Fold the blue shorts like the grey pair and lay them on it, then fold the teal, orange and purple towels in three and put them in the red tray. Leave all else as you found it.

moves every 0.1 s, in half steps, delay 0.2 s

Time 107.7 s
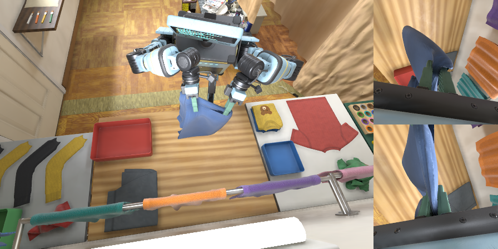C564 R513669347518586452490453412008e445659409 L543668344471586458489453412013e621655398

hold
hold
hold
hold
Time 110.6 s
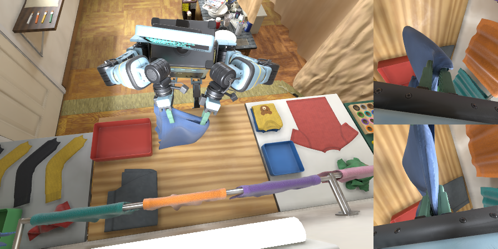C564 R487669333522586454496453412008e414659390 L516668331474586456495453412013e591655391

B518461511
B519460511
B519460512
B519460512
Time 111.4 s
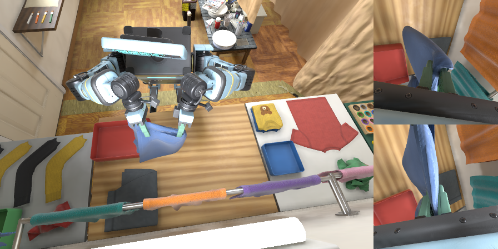C564 R462669317525586455502453412008e386659369 L492668318477586454501453412013e562655382

B518461511
B517462511
B517463510
B517465510
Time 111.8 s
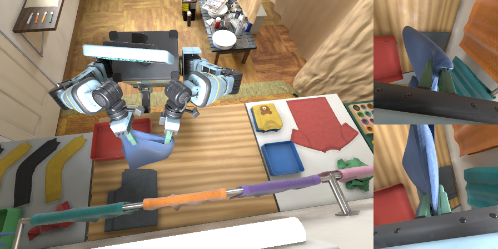C564 R450669309526586456505453412008e373659358 L480668310479586453504453412013e548655377

B516466510
B516467510
B515469509
B514471508
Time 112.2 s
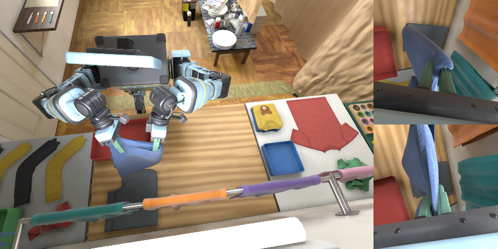C564 R440669301528586457508453412008e361659348 L470668303480586453507453412013e536655372

B512473508
B512475507
B511477507
B510479506
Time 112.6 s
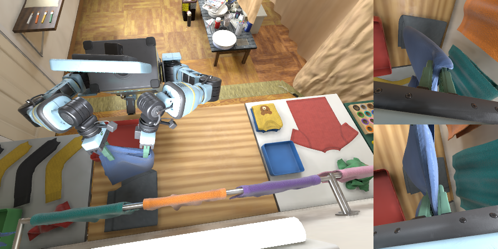C564 R431669294529586458510453412008e351659339 L461668297482586452509453412013e525655367

B508481505
B507484504
B506486504
B505489503
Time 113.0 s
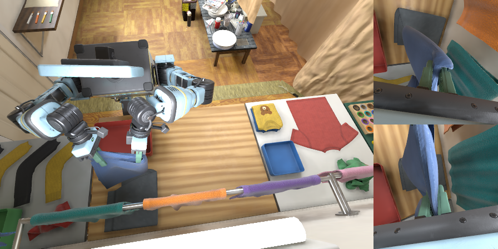C564 R425669288530586458512453412008e344659332 L455668292483586452511453412013e518655364

B504492503
B503494502
hold
hold
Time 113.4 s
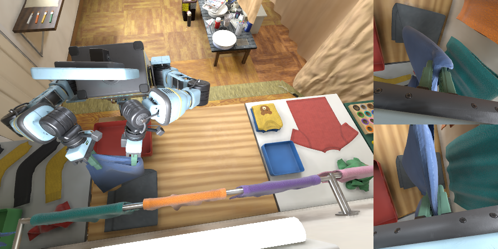C564 R422669286530586459512453412008e341659328 L452668290483586452512453412013e514655362

hold
hold
hold
hold
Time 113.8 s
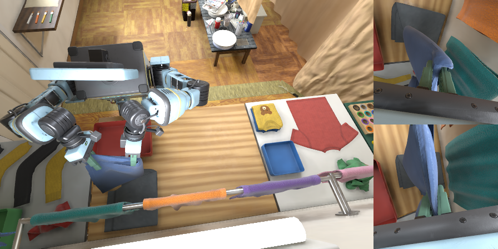C564 R422669286530586459513453412008e340659328 L451668290483586452512453412013e513655362

R500500500500500500500 L500500500500500500500
hold
hold
hold
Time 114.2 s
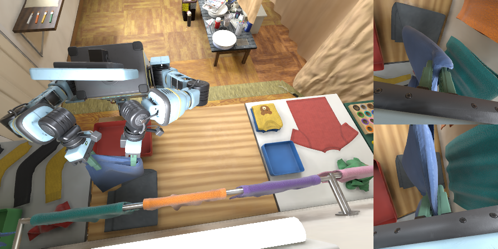C564 R422669286530586459513454412008e341659328 L451668290483586452512453412013e513655362

hold
hold
hold
hold
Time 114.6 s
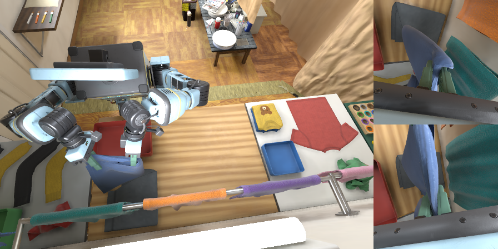C564 R422669286530586459513454412008e341659328 L451668290483586452512453412013e513655362

hold
hold
hold
hold
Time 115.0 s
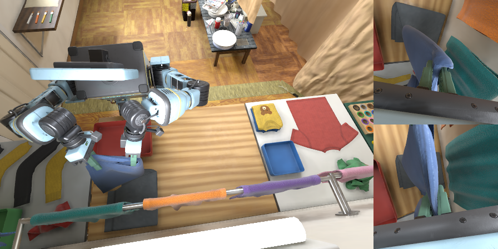C564 R422669286530586459512454412008e341659328 L451668290483586452512453412013e513655362

hold
hold
hold
hold
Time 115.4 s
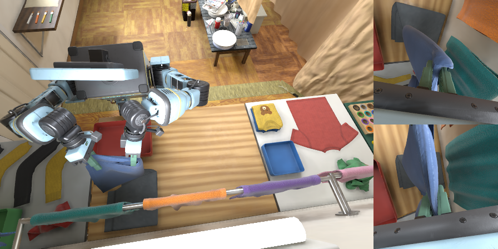C564 R422669285530586459512454412008e341659328 L451668290483586452512453412013e513655362

hold
hold
hold
hold
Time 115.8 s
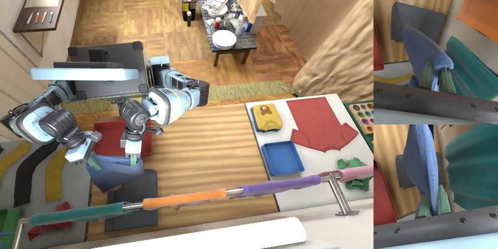C564 R422669285530586459512454412008e341659328 L451668290483586452512453412013e513655362

hold
R499502506 L500502504
R497506512 L500508512
R497510517 L499512518
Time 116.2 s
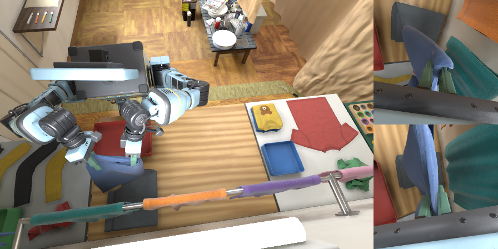C564 R422669286530586459512454412008e341659328 L451668290483586452512453412013e513655362

R497514521500502500500 L498516520
R495518525 L499520522501502498500
R496522528500502500500 L498524524
R496526528 L497528526500502500500
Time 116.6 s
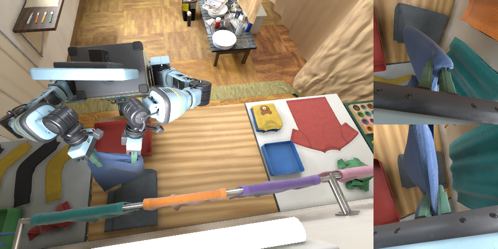C564 R421672290530586458512453412008e338660328 L451671293483586452512453413013e516656363

R496530528500502500500 L497532529
R495532525 L497534526500502500500
R496534523500502500500 L497536521501502498500
R495534520 L499538518e514508508
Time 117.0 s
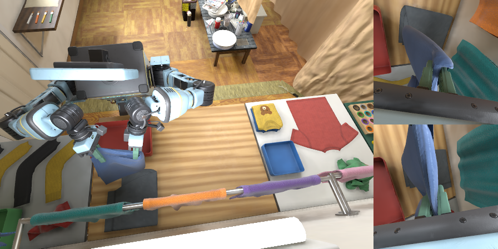C564 R421678295529586458510453412008e335662327 L450677299482586452510453413013e520659365

R497534517500502500500 L499536513
R497534512 L500536512
R498534508 L500538507
R498534503 L501536503500502500500
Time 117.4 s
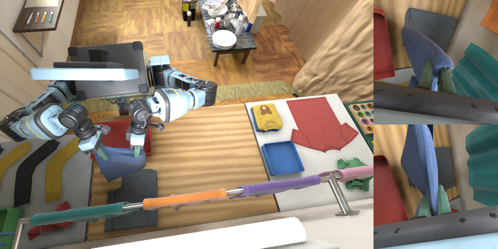C564 R420686299529586457509453412008e332665326 L450685302482586452509453412013e523661366

R498534499 L501536498
R501534491 L502538492498500499500
R502536485497500501500 L502538485
R500536479 L503538479
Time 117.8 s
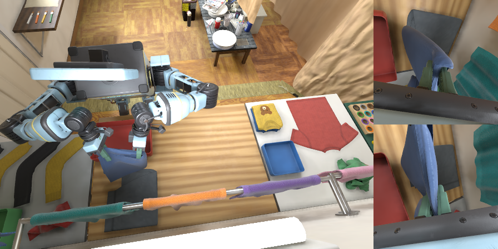C564 R420693300529586457509453412008e331669325 L450693303482586452509453412013e525665366

R501536475498500499500 L502538476498500499500
R502534473497500498500 L503538474497500498500e500514493
R502534473496500500500 L504536472497500498500e500510496
R502534476496498500500 L503536474496500500500
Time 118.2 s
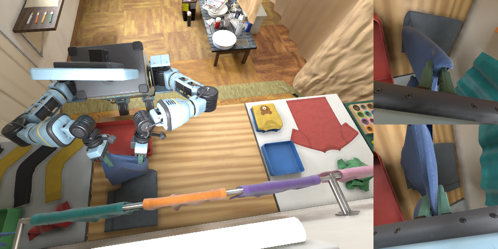C564 R420702295529585456508452413008e330674323 L450701298482585451509452413013e526670364

R502534476 L505536475
R501532475496500500500 L505534475497498498500
R502532473 L503534474497498498500
R502532473496500500500 L502536476496500500500
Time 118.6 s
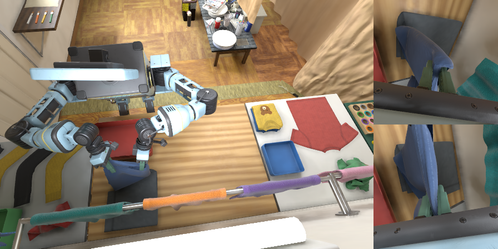C564 R421709290529584454509450414008e330679322 L451709293482584449508450414013e525673363

R501532475 L505536475496500500500
R502532476496500500500e498512499 L505532475
R501530475496500500500 L504530477497500498500
R501524478496500500500 L503528479497500498500
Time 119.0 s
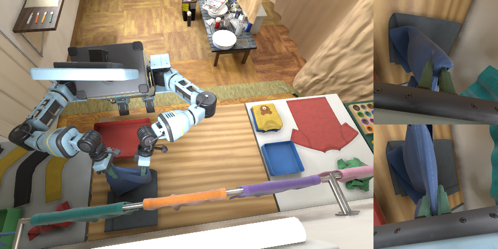C564 R421717285529583452508448415008e330683322 L451716288482583447509447416013e525677361

R500522479496500500500 L502526480496500500500
R501518482 L504520481
R499516486 L503516486498498499500
R500510488497500501500 L503512488
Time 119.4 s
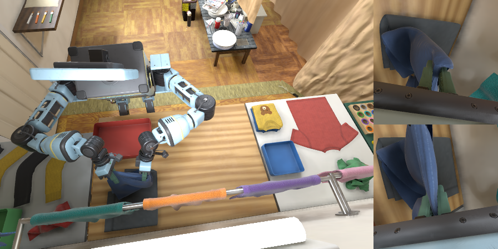C564 R422722280529581449508445417008e330686321 L451722283482581445508445417013e524681359

R501508491 L502510492498500499500
hold
hold
hold
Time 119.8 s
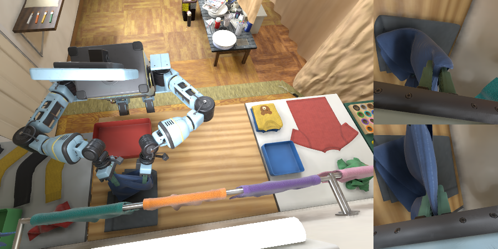C564 R422725278529581449508445417008e330688321 L452725281483581444508444417013e524682358

hold
hold
hold
hold
hold
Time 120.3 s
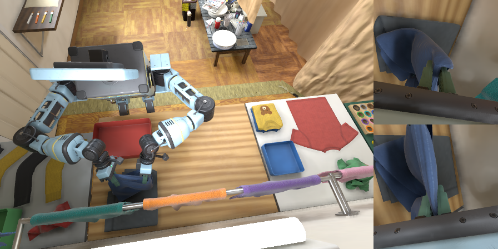C564 R422725278529581449508444417008e330688321 L452725281483581444508444417013e524683358

hold
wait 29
R499494502 L502496501
R498490503 L500492504
R498486508 L499488509
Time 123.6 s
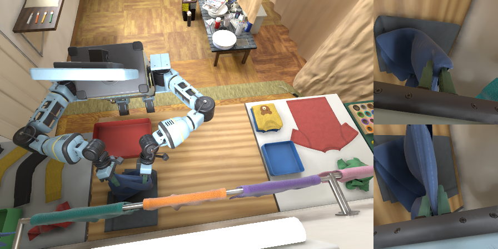C564 R422725278529581449508444417008e330688321 L452725281483581444508444417013e524683358

R497484510 L501486510
R498482511 L500484512e503484506
R497480512501500498500 L499480513503500499500
R497476514503500499500 L500478516
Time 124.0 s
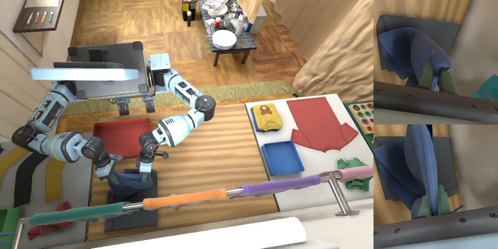C564 R422723280529581449508444417008e330687321 L451722283482581444508444418013e524682359

R497474517 L500476516503500499500
R499470518502500501500 L501472519
R500468521502502501500 L502470520503502499500
R500466523502502501500 L501470522
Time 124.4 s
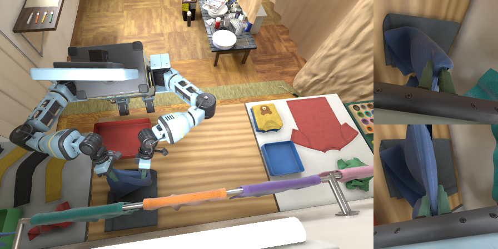C564 R422718283529581450508446416008e330685321 L451718286482582445508445417013e525679360

R500466523503502499500 L502468520503502499500
R501464526504502500500 L502466520504504500500
R501464526503504502500 L502466520504504500500
R502464524502504501500 L504466521504504500500
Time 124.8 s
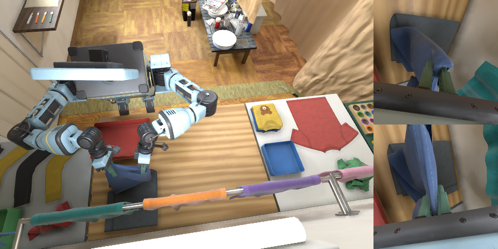C564 R422711288528583451506448415008e330681322 L451711290481583447506447415013e526676362

R502466524503504499500 L505466519
R502466524504504500500 L504464516504504500500e501478510
R504464525506504501500 L504464516505506499500
R506460526505506499500 L507462516505506499500
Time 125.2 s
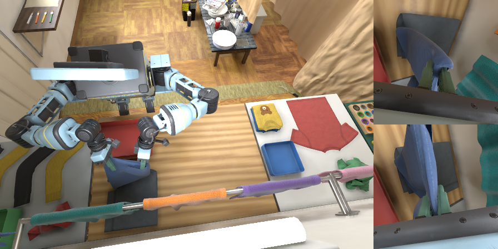C564 R422704293526584452504450414008e332676323 L452704295479584450504450414013e527673364

R506460526505508499500 L510460515505508499500
R507458525507510500500 L511458513507510500500
R511458525507512500500 L511460513507510500500
R511462525506512501500 L511464513507512500500
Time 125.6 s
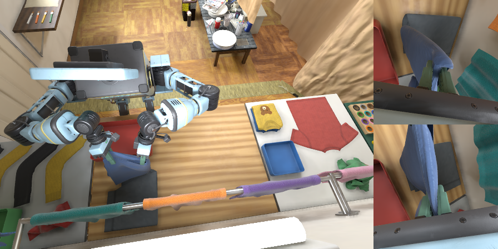C564 R424696298524586455499454411008e335671323 L453696298477586455499453412013e527669366

R513466526504512500500 L513466514505512499500
R513472526505512499500 L514474512504512500500
R515480527504514498500 L514480512503512499500
R516488528503514499500 L515492513503514499500
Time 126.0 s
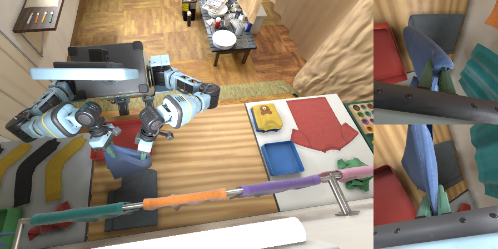C564 R426688304520588457491458410008e341665325 L456688301474588461491458410013e527667367

R518498529500514500500 L519498515501514498500
R523508532500514500500e530482508 L522508517500514500500e519508520
R527514534500516500500 L524516518500516500500
R521518528500512500500 L520522514500512500500
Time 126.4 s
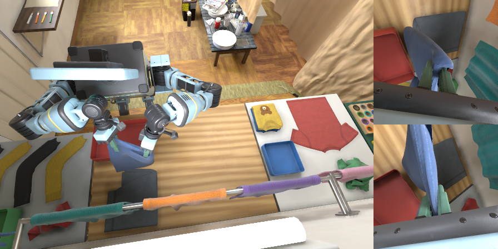C564 R430687310516589457482459410008e347661326 L459686304470589466482459411013e529668369

R513522517500508500500 L512524507500508500500
R503526502 L503526499498504499500
R499528495497500501500 L500530493498500499500
R495532485496498500500 L496532486497498501500
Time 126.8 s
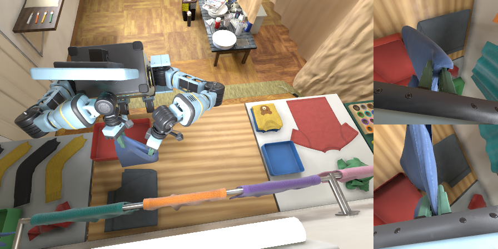C564 R434691314512589456474459412008e353660328 L463691306467589468475459412013e534671372

R493534480496496500500 L497536482495496501500
R492536474495496501500 L496538479495496501500
R493538473495496501500 L495538476496496500500
R493536473495496501500 L496538475496496500500e499510495
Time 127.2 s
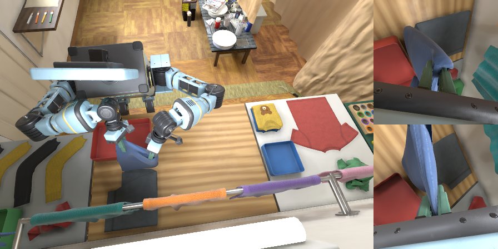C564 R433699311513587453476457413008e351664326 L462699303467588465476457413013e534675372

R493534473495496501500 L495538476495494501500
R493532473496496502500 L497534477495494501500
R494530474497496501500 L497532477496496500500
R496528475496496500500 L499528478496496500500
